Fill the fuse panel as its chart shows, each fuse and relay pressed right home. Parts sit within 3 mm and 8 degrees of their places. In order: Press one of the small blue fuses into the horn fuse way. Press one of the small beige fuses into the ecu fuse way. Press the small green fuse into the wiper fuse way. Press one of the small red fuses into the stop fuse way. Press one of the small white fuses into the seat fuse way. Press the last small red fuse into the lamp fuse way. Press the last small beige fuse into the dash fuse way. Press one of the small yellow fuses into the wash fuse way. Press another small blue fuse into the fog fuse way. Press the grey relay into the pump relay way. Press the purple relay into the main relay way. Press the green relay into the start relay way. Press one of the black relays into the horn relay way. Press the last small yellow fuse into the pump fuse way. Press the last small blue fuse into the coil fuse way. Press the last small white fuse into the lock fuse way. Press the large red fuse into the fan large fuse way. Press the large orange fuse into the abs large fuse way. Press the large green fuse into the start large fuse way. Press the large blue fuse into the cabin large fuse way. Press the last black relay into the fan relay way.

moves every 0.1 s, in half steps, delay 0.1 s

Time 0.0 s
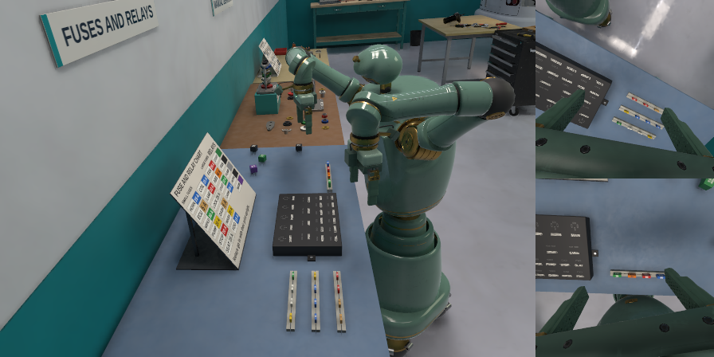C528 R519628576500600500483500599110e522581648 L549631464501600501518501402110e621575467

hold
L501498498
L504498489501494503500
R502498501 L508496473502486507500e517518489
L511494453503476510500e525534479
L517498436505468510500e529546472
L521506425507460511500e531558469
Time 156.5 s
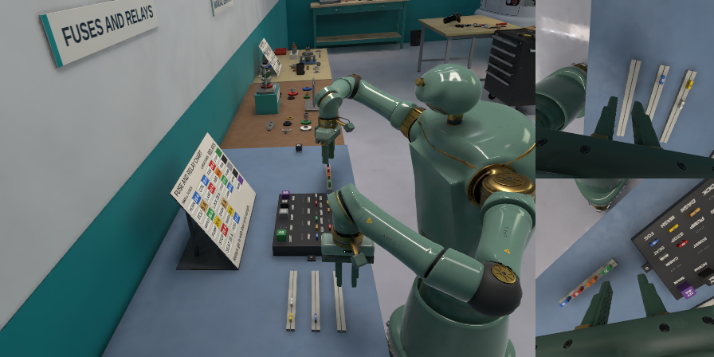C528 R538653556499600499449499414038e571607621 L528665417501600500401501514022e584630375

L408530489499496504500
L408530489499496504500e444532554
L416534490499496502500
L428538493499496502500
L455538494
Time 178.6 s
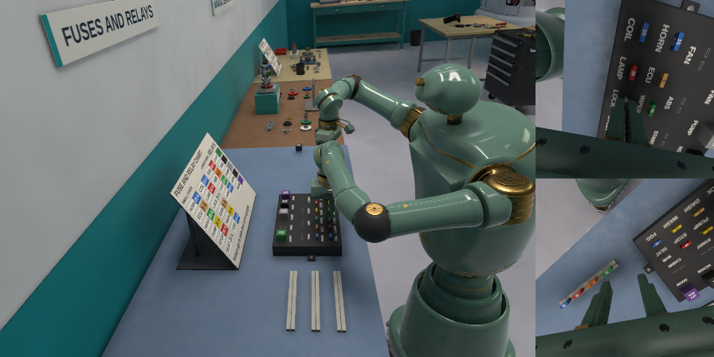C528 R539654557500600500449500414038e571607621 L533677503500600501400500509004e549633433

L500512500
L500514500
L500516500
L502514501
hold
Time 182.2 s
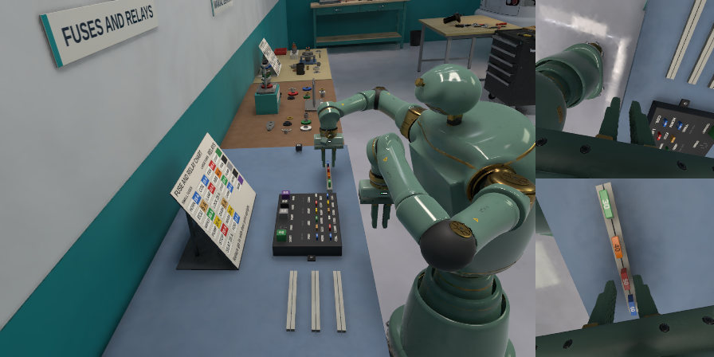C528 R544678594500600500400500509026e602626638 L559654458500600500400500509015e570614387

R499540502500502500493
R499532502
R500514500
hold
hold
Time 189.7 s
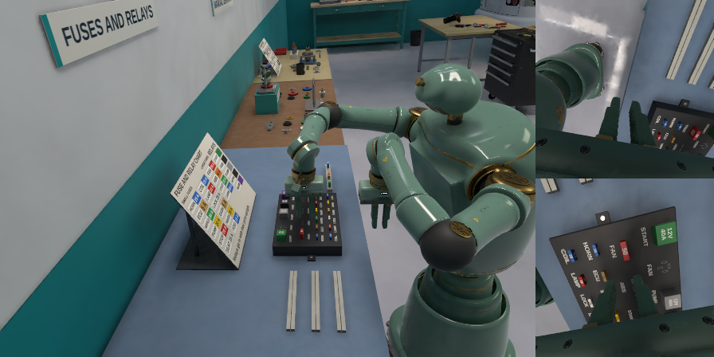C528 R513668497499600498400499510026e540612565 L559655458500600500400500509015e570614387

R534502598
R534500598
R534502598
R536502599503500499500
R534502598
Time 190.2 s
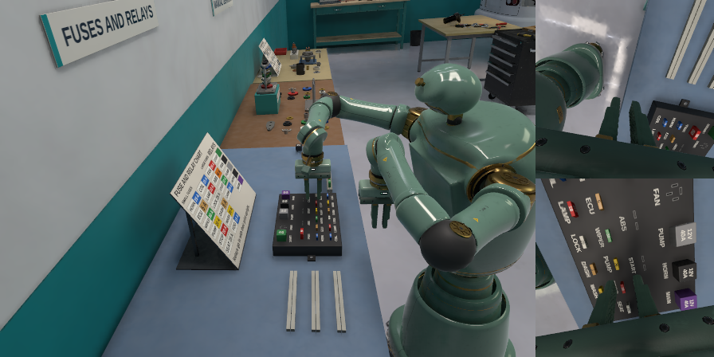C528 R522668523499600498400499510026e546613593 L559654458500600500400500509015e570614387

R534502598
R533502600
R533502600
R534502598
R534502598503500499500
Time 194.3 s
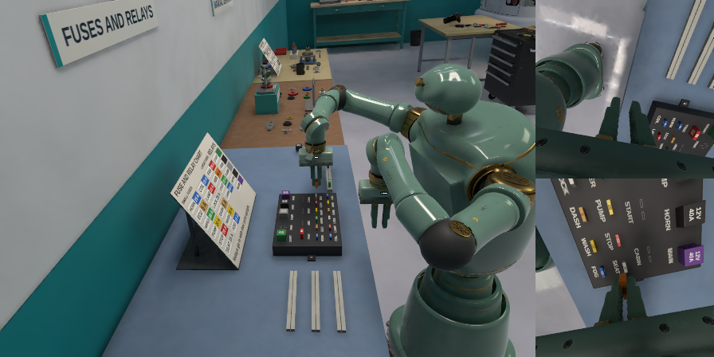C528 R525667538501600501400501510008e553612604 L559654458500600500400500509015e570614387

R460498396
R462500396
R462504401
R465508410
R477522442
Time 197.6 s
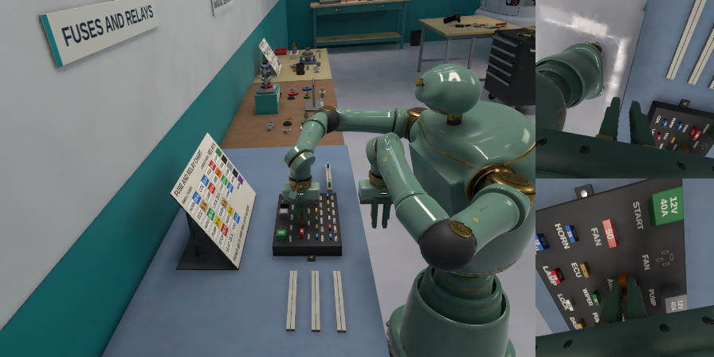C528 R510678502500600499400500510008e539618568 L559654458500600500400500509015e570614387

R501498498497500501511
R500500500500500500500
R502498501
R502480501
R503462503
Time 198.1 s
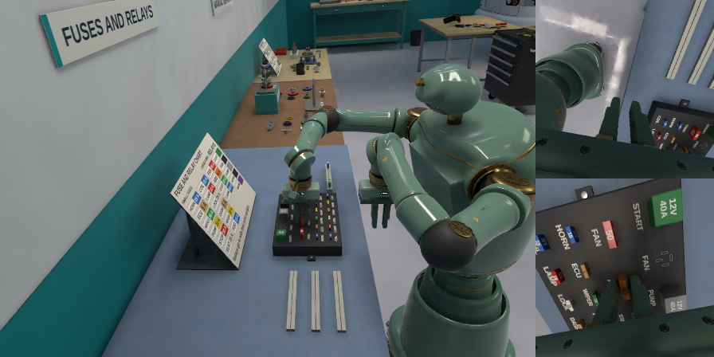C528 R510678502500600499400500509019e539618568 L559654458500600500400500509015e570614387

R510454519
R520458539500500500507
R528474568
R539494589
R545502598
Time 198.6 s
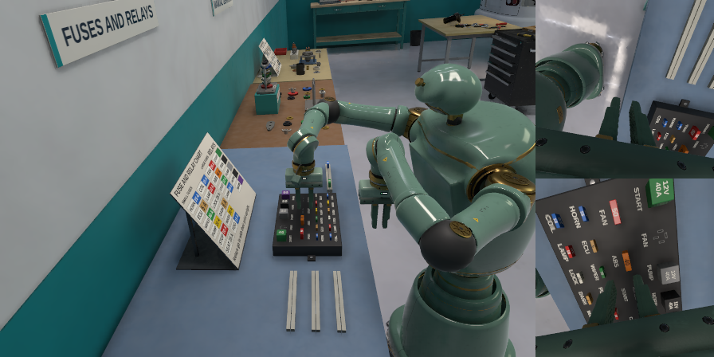C528 R514668510499600499400499510026e541613578 L559655458500600500400500509015e570614387

R545502598
R545502598
R544504600503498499500
R544504600
R547502598
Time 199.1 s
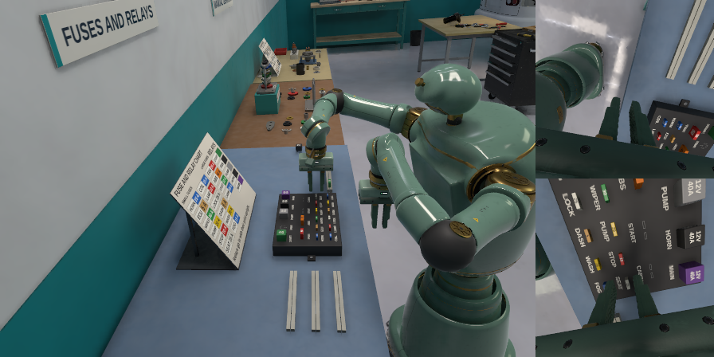C528 R526669536499600498400499509026e553614605 L559655458500600500400500509015e570614387

R547502598e575502579
R545506598503500497500
R541516590
R535528577
R522536549
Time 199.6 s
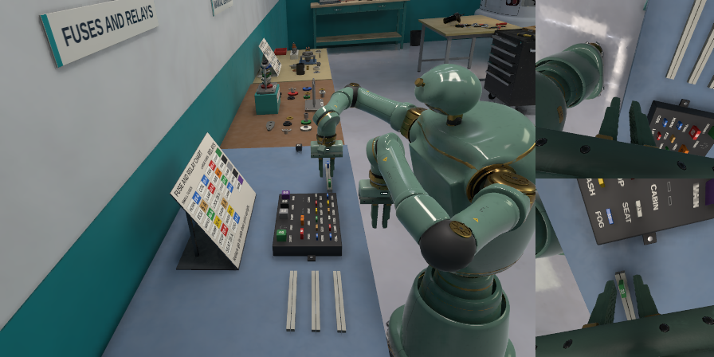C528 R538671562499600499400499509026e574617626 L559654458500600500400500509015e570614387

R510538519
R503524503
hold
hold
hold
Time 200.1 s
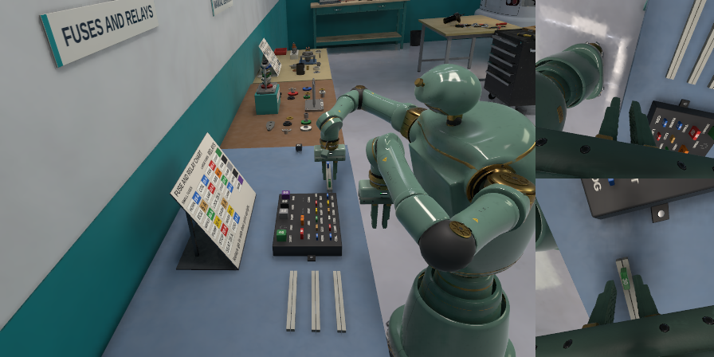C528 R541678568500600500400500509026e580620630 L559655458500600500400500509015e570614387

hold
R498520499500502500500
R497538501500502500493
R499530502
R502514501
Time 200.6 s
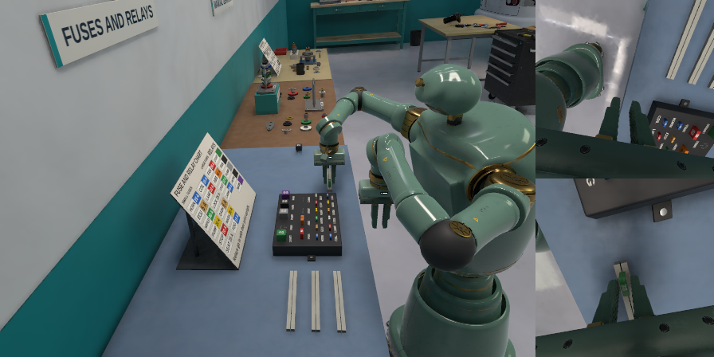C528 R541683569500600500400500510019e579622629 L559655458500600500400500509015e570614387

hold
hold
hold
R500500500500500500481
hold
hold
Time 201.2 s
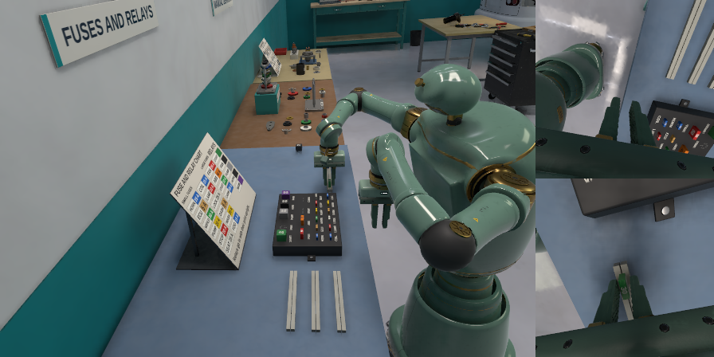C528 R541684569500600500400500510008e579623629 L559654458500600500400500509015e570614387

hold
R500490500
R500476500
R499458497
R496440492
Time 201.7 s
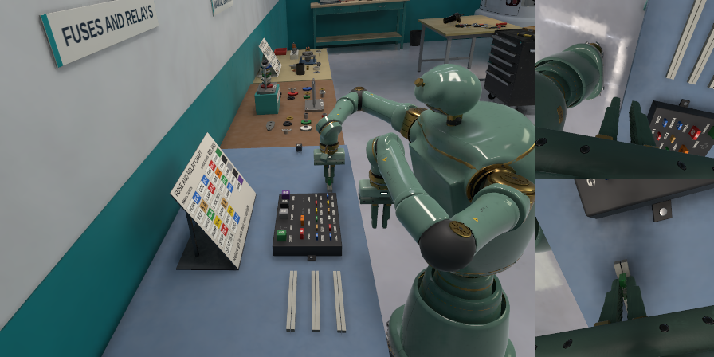C528 R541681569500600500400500510008e579622629 L559655458500600500400500509015e570614387

R486438474e472468479
R470448444e441464457
R456466422e424468440
R449484413
R450494411
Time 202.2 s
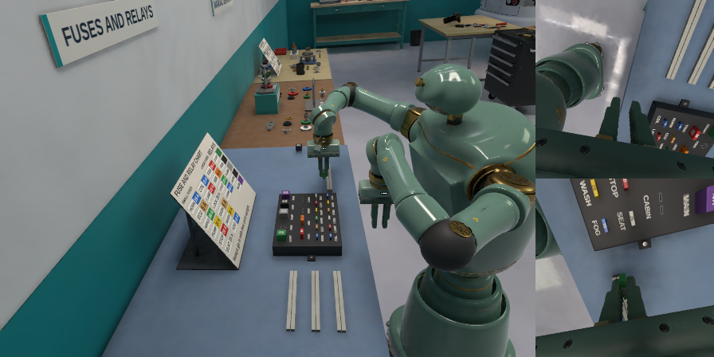C528 R531667553501600501400501510008e564613617 L559654458500600500400500509015e570614387

R449498408
R447498408
R449498408
R452500412
R454506417
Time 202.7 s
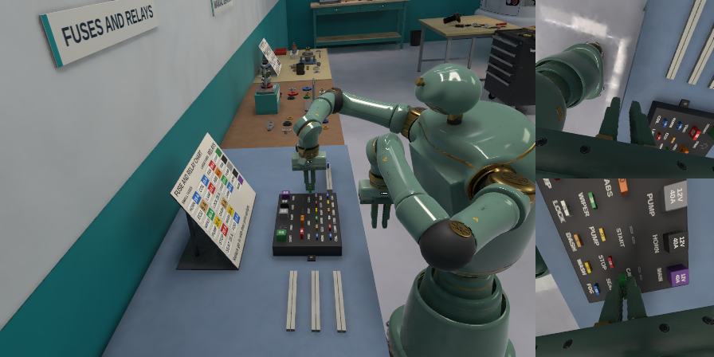C528 R518667531501600501400501510008e550612598 L559655458500600500400500509015e570614387

R463516437
R478528466
R492528488
hold
hold
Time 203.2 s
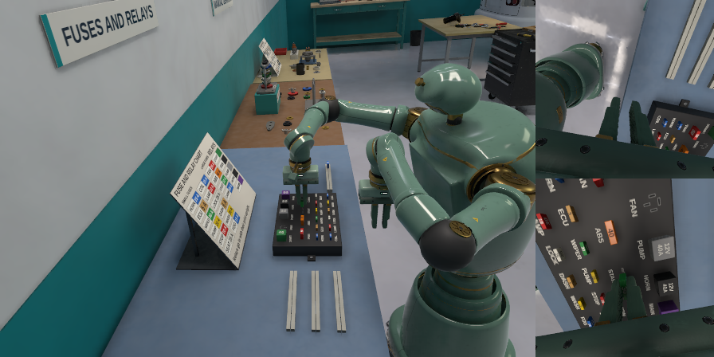C528 R512672519500600500400500510008e543614584 L559655458500600500400500509015e570614387

R502500501
hold
R502502501
R503506499497500501500
R503510499
R502510501
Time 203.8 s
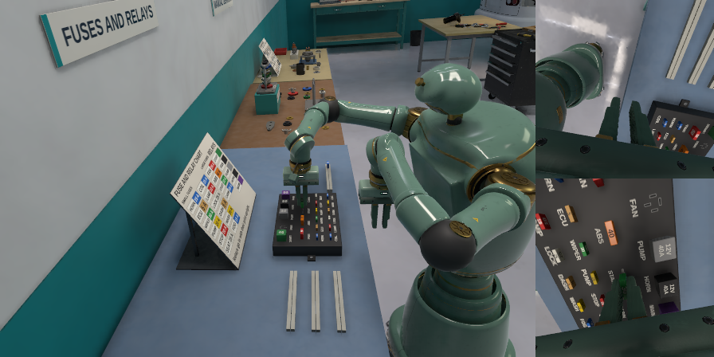C528 R512673519500600499400500509008e543615585 L559655458500600500400500509015e570614387

R502508501
R500508500
R500510500
R500510500
R500512500
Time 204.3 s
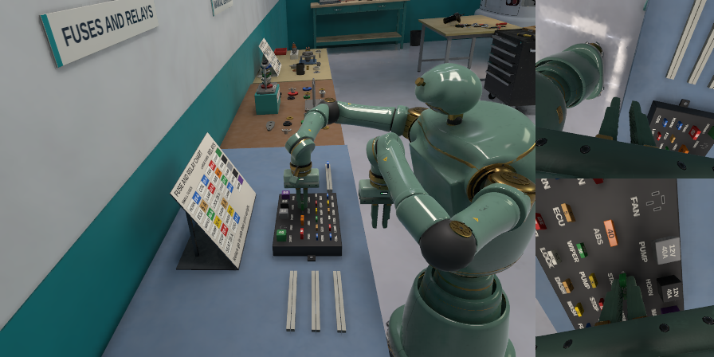C528 R512676519500600499400500510008e543617585 L559654458500600500400500509015e570614387

R500514500
R500514500
R500516500
R500520500
R500518500
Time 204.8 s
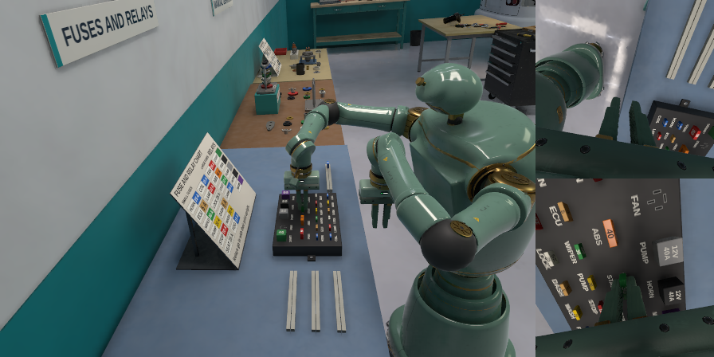C528 R512678519499600499400500510008e543618585 L560654458500600500400500509015e570614387

R500516500
hold
hold
R500506500
R500498500
hold
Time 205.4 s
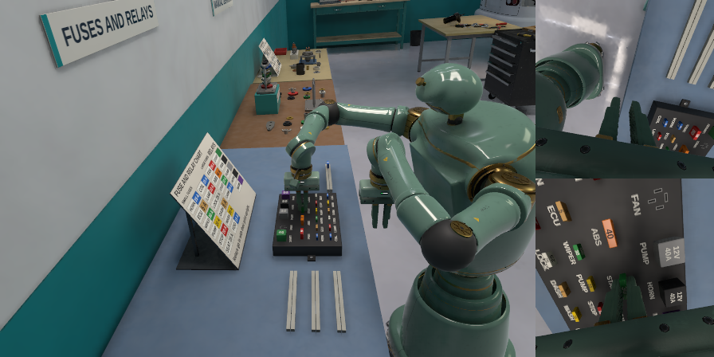C528 R512678519500600499400500510008e543618585 L559655458500600500400500509015e570614387

R501496498
hold
hold
R500498500498500499515
R500500500498500499511
hold
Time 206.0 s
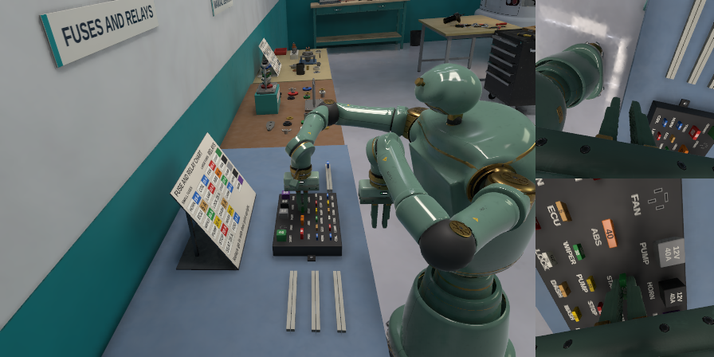C528 R512678519500600499400500510020e543618585 L559654458500600500400500509015e570614387

R502498501
R502480501
R503462503
R508454518
R514458537500500500507
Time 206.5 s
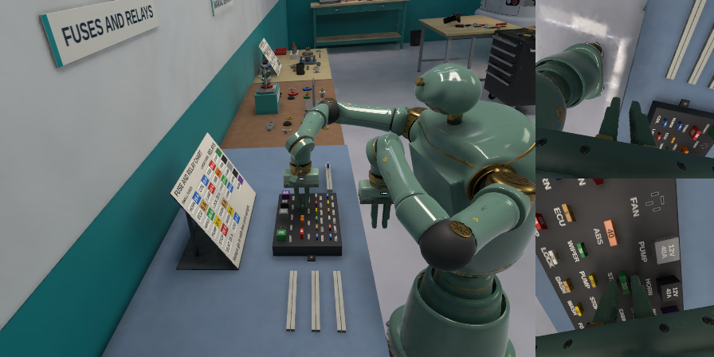C528 R512673520500600499400500509019e544615587 L559654458500600500400500509015e570614387

R525474565
R532492586502500501500
R536502599
R535504601
R536502599
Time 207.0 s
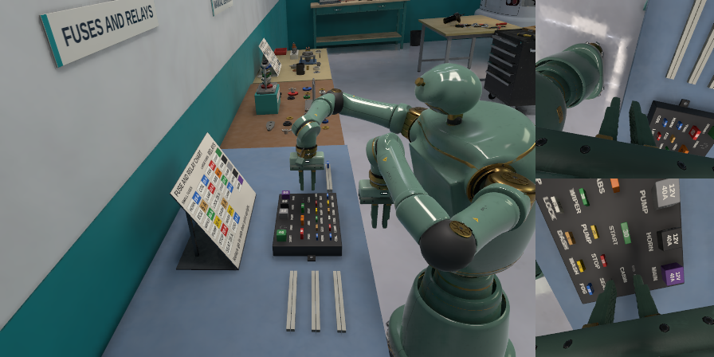C528 R520668541499600499400499510026e555614608 L559655458500600500400500509015e570614387

R538502599e568500576
R538502599
R536502599
R536502599
R536502599
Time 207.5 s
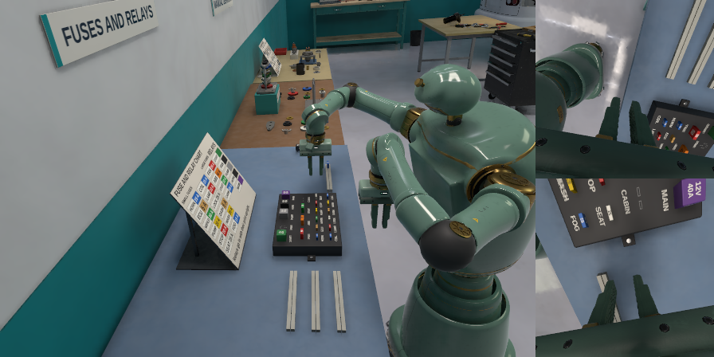C528 R529669565499600499400499510026e572615624 L559654458500600500400500509015e570614387

R538502599
R535502601503500499500
R536504599
R537506597
R533516589503500499500
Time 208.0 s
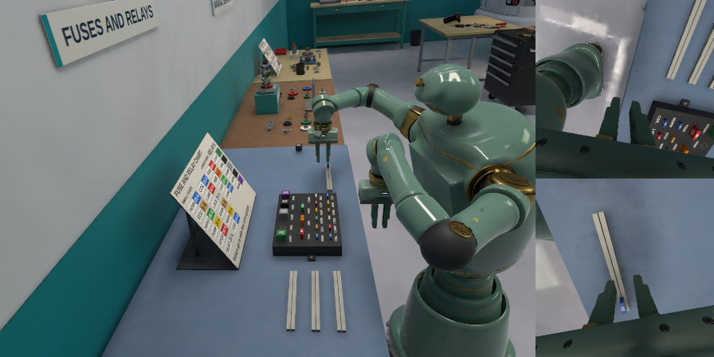C528 R539669591499600499400499509026e596623636 L559654458500600500400500509015e570614387

R527528576
R516536549
R507536522
R502522505
hold
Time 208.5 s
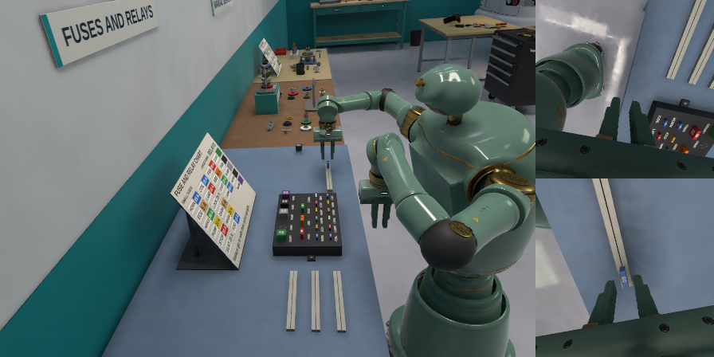C528 R545677607500600499400500509026e610628639 L559654458500600500400500509015e570614387

hold
R503520499
R503540499500500500493
R503532499
R500514500
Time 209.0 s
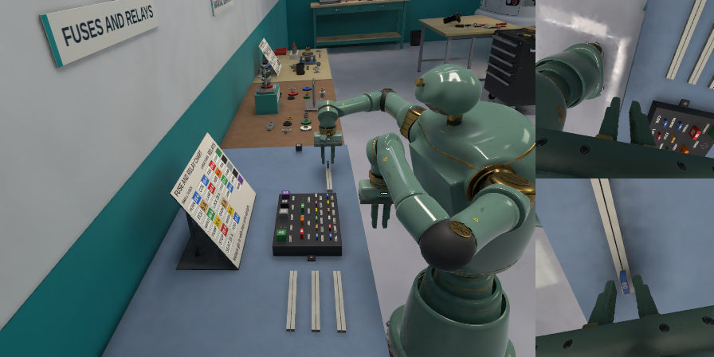C528 R545683607500600500400500509019e610629639 L559655458500600500400500509015e570614387

hold
hold
R500498500500500500481
hold
hold
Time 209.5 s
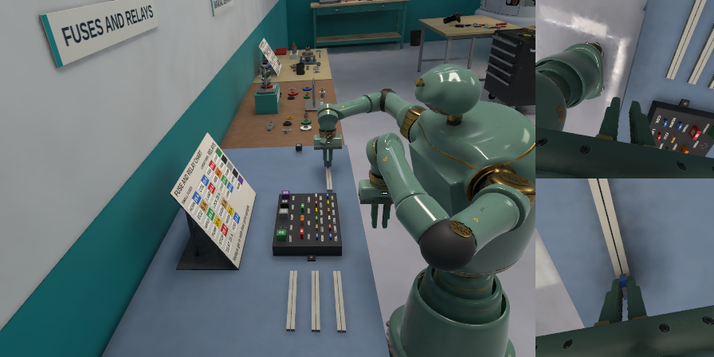C528 R545684607500600500400500509008e610629639 L559654458500600500400500509015e570614387

hold
R502496501
R502484501
R501468498
R498450493
R495438485
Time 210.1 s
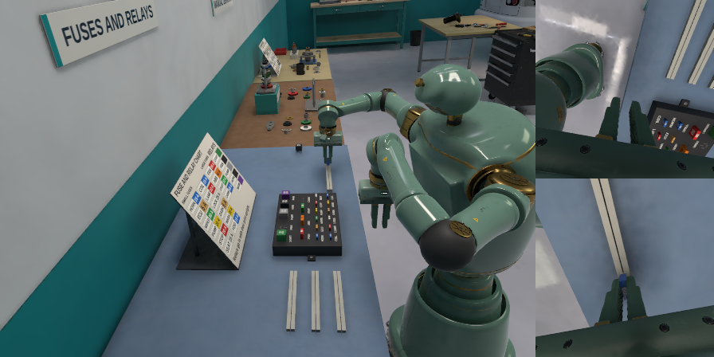C528 R545679607500600500400500509008e610629639 L559654458500600500400500509015e570614387

R483442460
R472454432
R465474415e419464483
R464492408500500500500e415462475
R462498407e414464466
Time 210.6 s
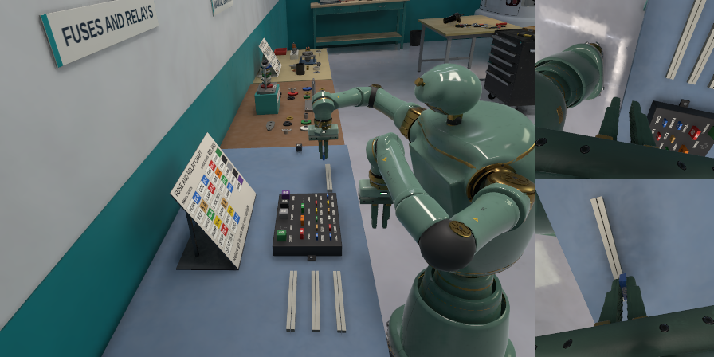C528 R538668591500600501400500509008e596623636 L559654458500600500400500509015e570614387

R460498406
R460498406 L500498500
R462498407
R460498406
R461498404
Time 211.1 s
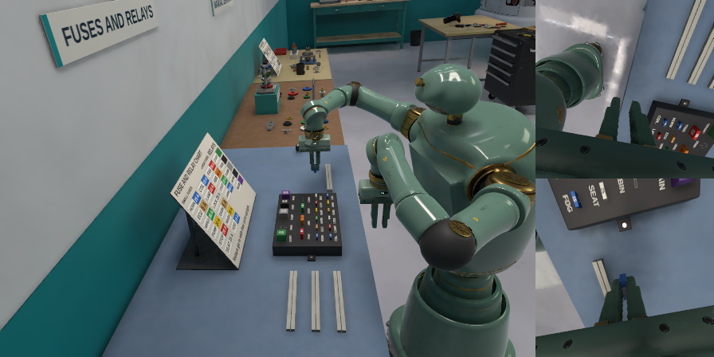C528 R527667566500600501400500510008e573615625 L559654458500600500400500509015e570614387

R461500404
R462500407e436486425
R462504413e444492426
R466510424
R479522452
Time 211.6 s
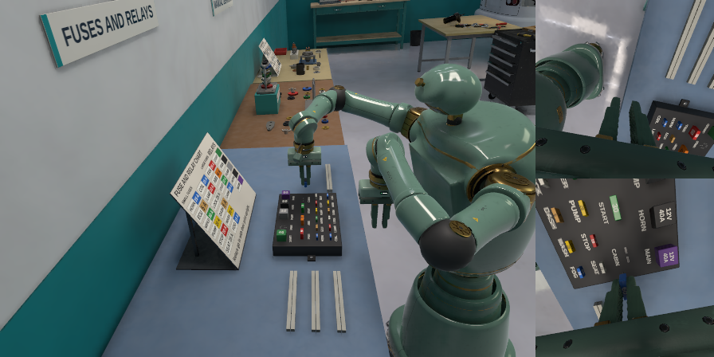C528 R516668541501600501400501509008e554612605 L559654458500600500400500509015e570614387

R491530479
R498522495
hold
hold
hold
R499500502
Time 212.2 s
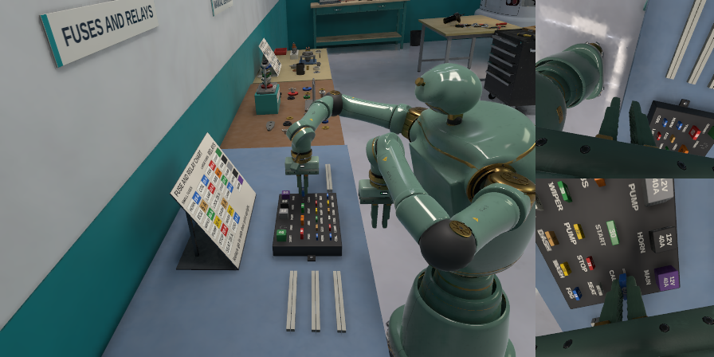C528 R514672537500600500400500509008e549615599 L559654458500600500400500509015e570614387

R500504500498500499500
R500508500
R500510500497500501500
R500510500
R500508500
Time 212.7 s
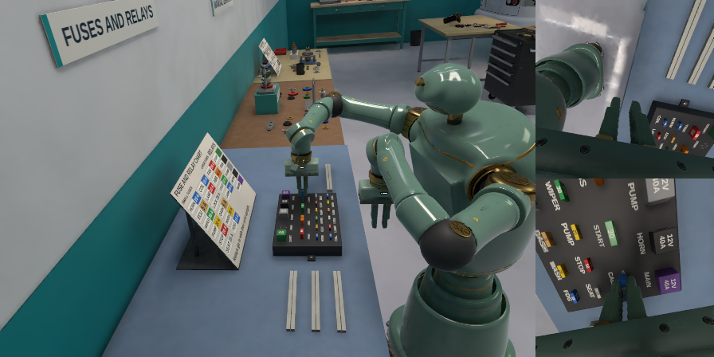C528 R514675537500600499400500509008e550616600 L559654458500600500400500509015e570614387

R502508501
R502510501
R500512500
R500512500
R500512500
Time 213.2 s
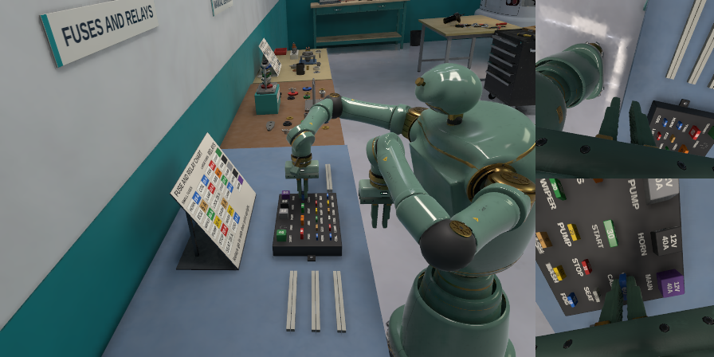C528 R514677537500600499400500510008e549617600 L559654458500600500400500509015e570614387

R500516500
R500518500
R500518500
R500516500
hold
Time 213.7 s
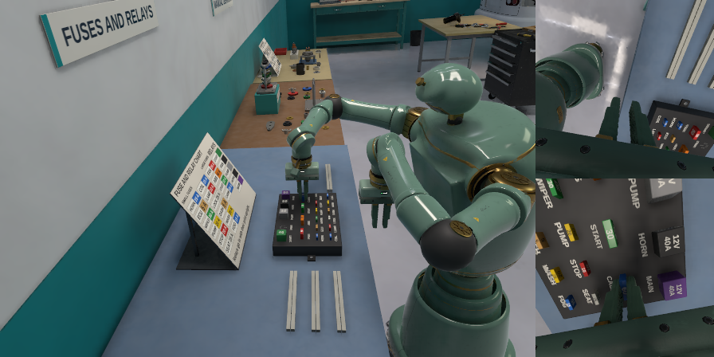C528 R514678537499600499400500510008e549618600 L560654458500600500400500509015e570614387

hold
R500506500
R500498500
R500496500
hold
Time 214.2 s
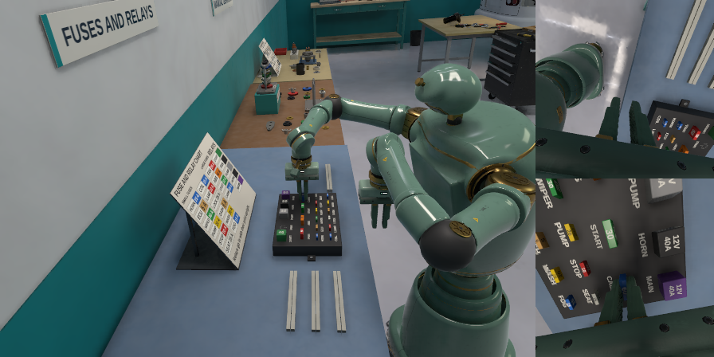C528 R514678537500600499400500510008e549618600 L559655458500600500400500509015e570614387

hold
hold
R501498498500500500514
R501500498500500500511
hold
R502496501
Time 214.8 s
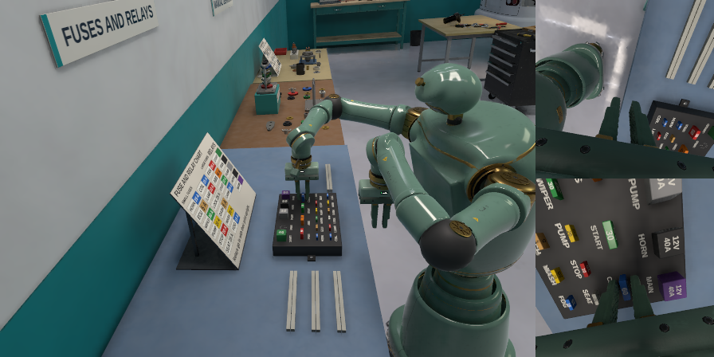C528 R514678536500600499400500510019e549618600 L559654458500600500400500509015e570614387

R502480501
R500462504
R501454522
R501458543500500500529
R503474572
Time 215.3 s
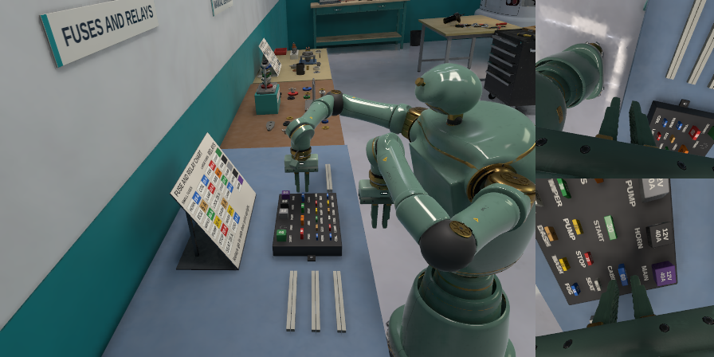C528 R514670540500600499400500510019e551615601 L559654458500600500400500509015e570614387

R503492595
R503500608501502498500
R503500608
R503500606502502501500
R503502606
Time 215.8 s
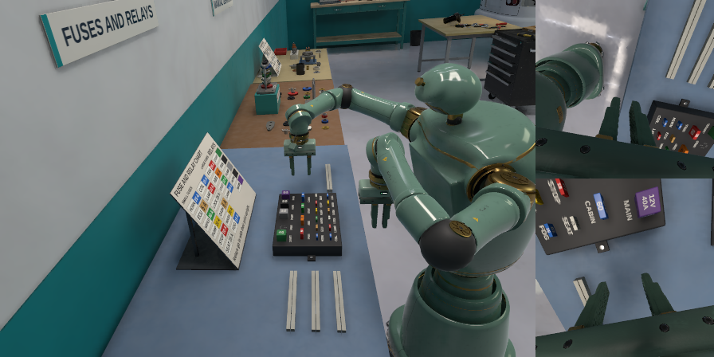C528 R514668566500600498401500510048e563614617 L559654458500600500400500509015e570614387

R503500608
R503500608
R503500608502502501500
R503502608
R501502607503502499500
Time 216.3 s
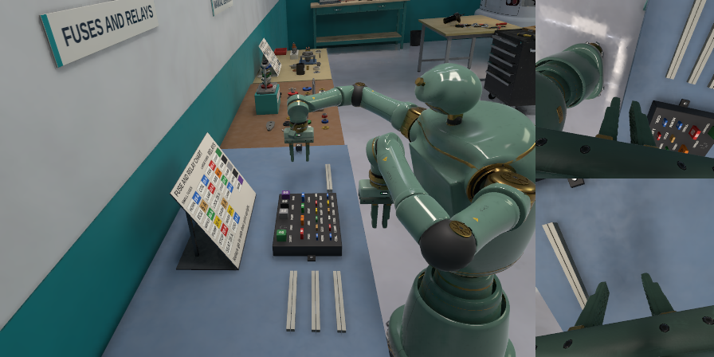C528 R516669595500600499401500512048e578617629 L559654458500600500400500509015e570614387

R501500607
R503500608502502501500
R503500608502502501500e526500512
R503500608502502501500
R501500607502502501500
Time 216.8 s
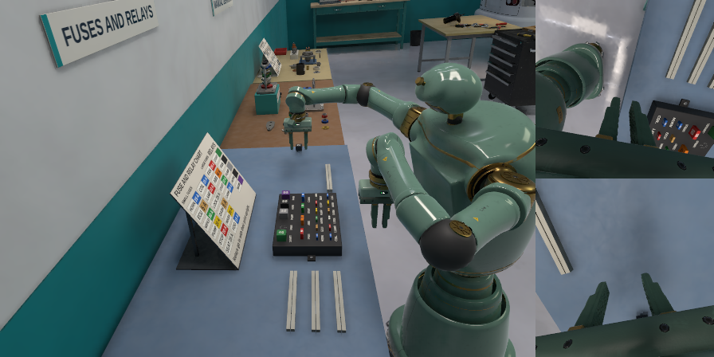C528 R516669625500600499401500513048e588619633 L559654458500600500400500509015e570614387

R501502607
R501502607502502501500
R502512599
R501526584
R498536551504502500500
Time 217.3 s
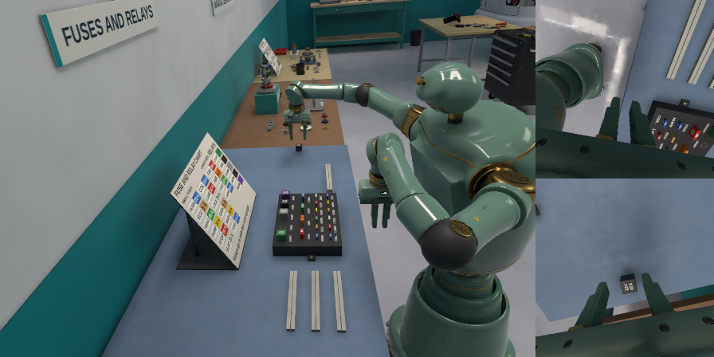C528 R518672653500600499401500514048e587620633 L559654458500600500400500509015e570614387

R499536521
R499522504502500501500
hold
hold
R500498500
R500502500
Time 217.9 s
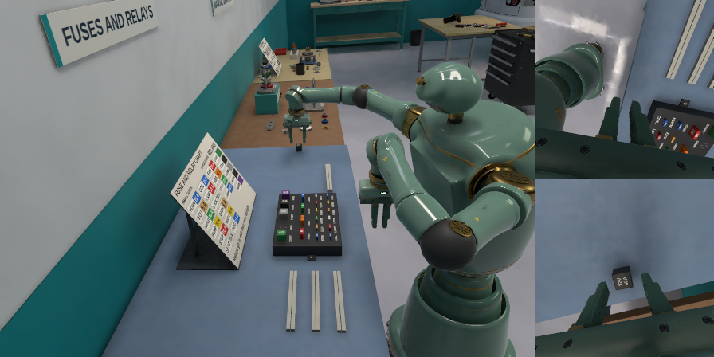C528 R517678657500600500401500515048e585621632 L559654458500600500400500509015e570614387

R503524499500502500500
R505542498500504500490
R504534500
R503516499
hold
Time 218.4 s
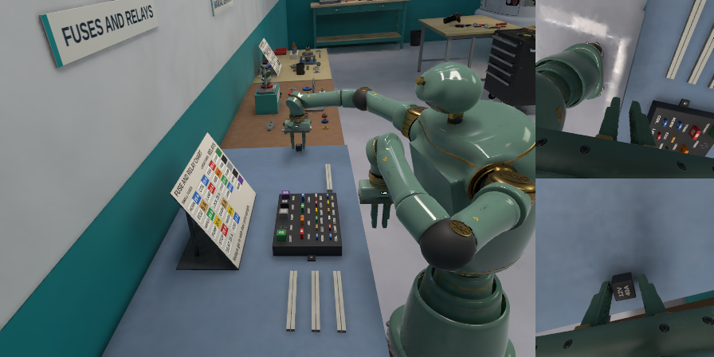C528 R518685657500600500401500516038e586623632 L559654458500600500400500509015e570614387

hold
hold
R502500501500500500462
hold
hold
hold
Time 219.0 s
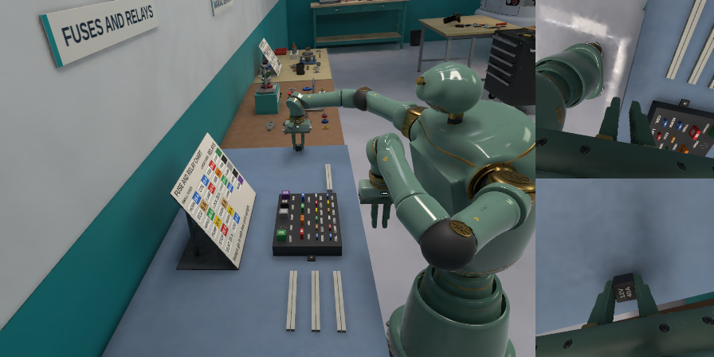C528 R518685657500600500401500516027e586624633 L559654458500600500400500509015e570614387

R500490500
R500478500
R501458498
R502434494500498500500
R501424481500490500500
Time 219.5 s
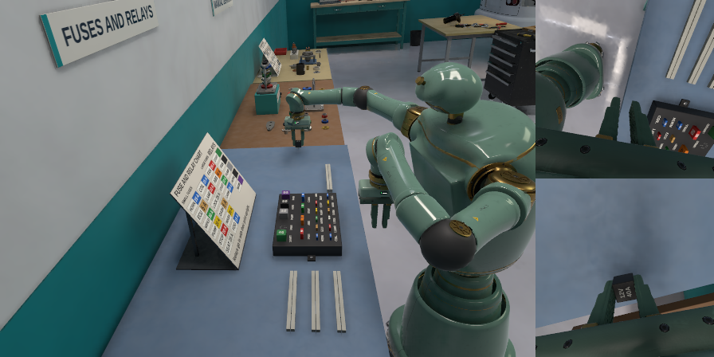C528 R518678657500600500401500516027e586622633 L559654458500600500400500509015e570614387

R496426460500478500500
R493446444500468500500
R491474437500462500500e503486499 Le498500499
R492494435500462500500
R493498433498462499500
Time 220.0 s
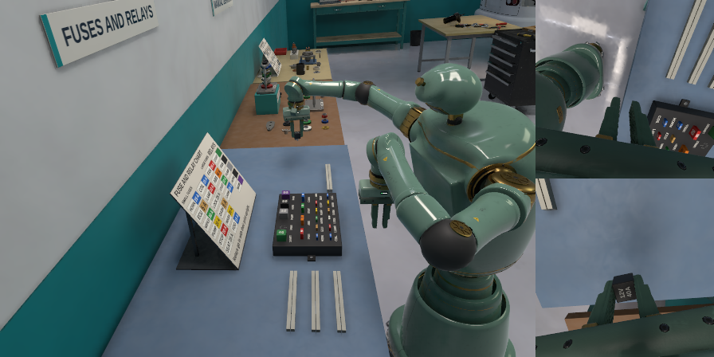C528 R516665644500600501400500490027e587618633 L559655458500600500400500509015e570614387

R493498431498462499500
R493498431500460500500
R493500433500460500500
R490500434498462499500
R493498433498462499500
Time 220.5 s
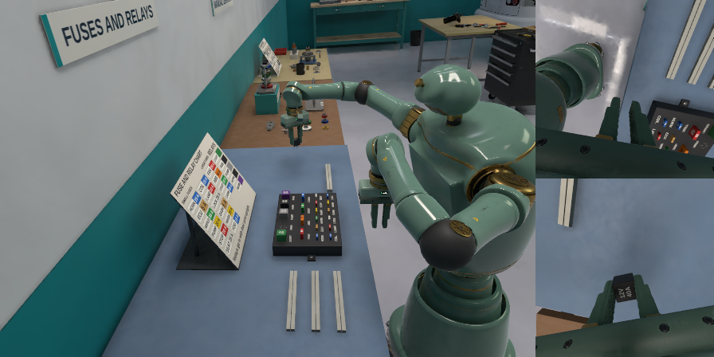C528 R513665626500600501411500455027e586617632 L559654458500600500400500509015e570614387

R493498433500462500500
R493498433500462500500
R493498433500462500500
R493498433500462500500
R492500435497462501500
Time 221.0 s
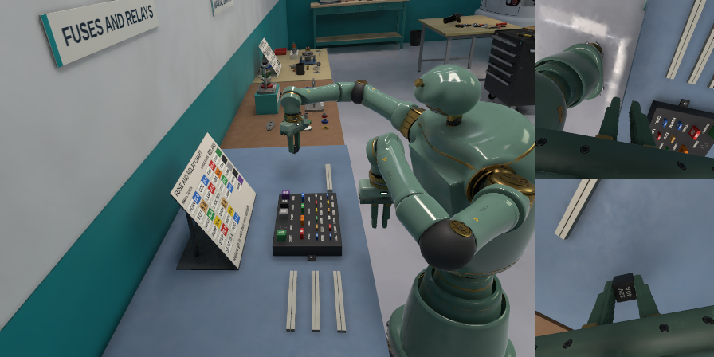C528 R511665606500600501435501424027e579614628 L559654458500600500400500509015e570614387

R492500435497462501500e474486484
R493498433500462500500
R493496433500462500500
R493500433500462500500
R493500433498462499500
